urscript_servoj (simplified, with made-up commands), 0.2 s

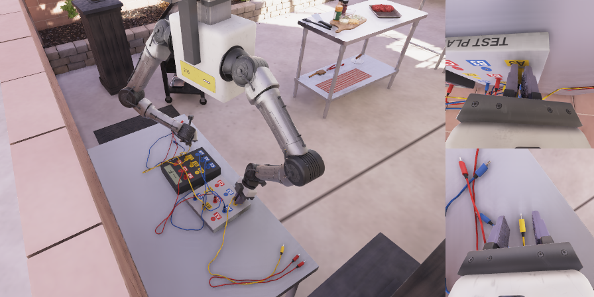R joints 31 28 -123 107 48 -87 58, 23 -198 51, -41 -46 -79, -75 66 0, 44. L joints 24 60 -116 113 -33 -50 101, 140 287 52, 41 -18 -89, 40 92 0, 11. Torso joints 630. Base. Camera 768 846 1163, -50 -53 -68, -71 70 -2
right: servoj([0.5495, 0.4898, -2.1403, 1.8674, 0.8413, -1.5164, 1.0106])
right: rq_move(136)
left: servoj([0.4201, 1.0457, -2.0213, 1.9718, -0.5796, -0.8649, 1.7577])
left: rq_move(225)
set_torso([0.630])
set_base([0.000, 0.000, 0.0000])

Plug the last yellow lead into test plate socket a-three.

right: servoj([0.5372, 0.5273, -2.1554, 1.8985, 0.7120, -1.4476, 1.0473])
right: rq_move(191)
left: servoj([0.4199, 1.0481, -2.0209, 1.9739, -0.5816, -0.8653, 1.7579])
left: rq_move(185)
set_base([0.000, 0.000, -0.0005])
